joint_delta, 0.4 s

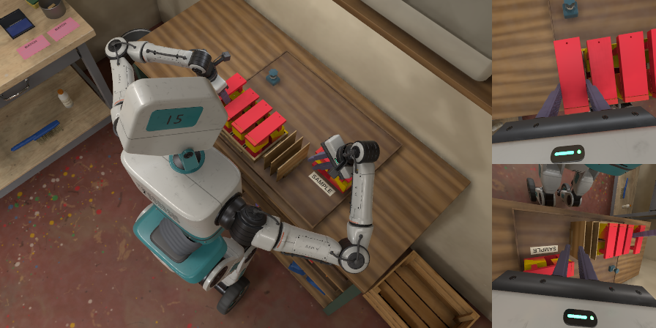R joints 57 63 -28 110 -68 106 -118, 383 -247 201, -4 50 -86, 23 85 48, 20. L joints 93 56 -79 126 86 -92 -119, 422 206 135, 26 -4 -97, -14 -99 0, 55. Torso joints 314. Base. Camera -222 -484 1458, 33 29 -90, 64 -77 -2

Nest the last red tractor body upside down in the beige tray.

L496501499501496503500490 B500500500
